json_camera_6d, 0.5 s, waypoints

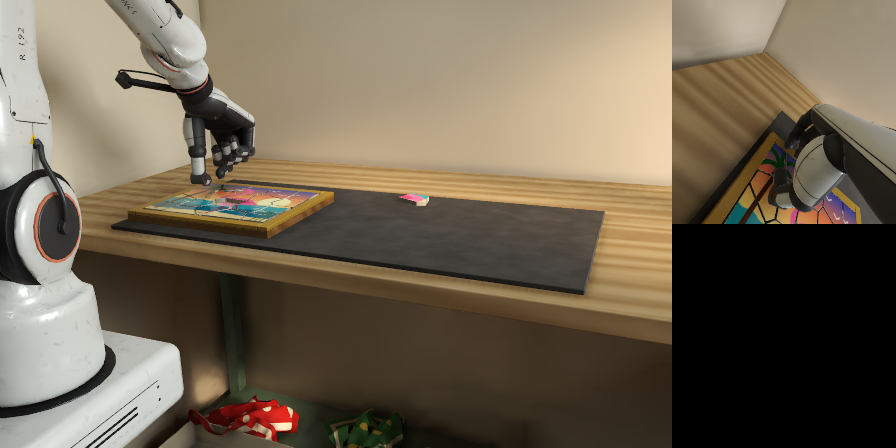R -233 -79 1213, 4 96 28, 30 -27 91, 23, tips 23 35 155, 24 96 155, 9 62 103, -14 57 91, -30 56 82. Camera 309, -3 -96 -29
{"arm": {"position": [-0.233, -0.079, 1.213], "rotation": [-0.953, -0.051, 0.300, 0.302, -0.274, 0.913], "gripper": 0.023, "thumb": [0.023, 0.035, 0.155], "index": [0.024, 0.096, 0.155], "middle": [0.009, 0.062, 0.103], "ring": [-0.014, 0.057, 0.091], "little": [-0.030, 0.056, 0.082]}}

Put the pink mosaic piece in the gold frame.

{"arm": {"position": [-0.048, -0.077, 1.176], "rotation": [-0.840, -0.132, 0.527, 0.542, -0.254, 0.801], "gripper": 0.023, "thumb": [0.024, 0.036, 0.154], "index": [0.024, 0.098, 0.156], "middle": [0.009, 0.062, 0.105], "ring": [-0.014, 0.057, 0.094], "little": [-0.030, 0.056, 0.084]}}
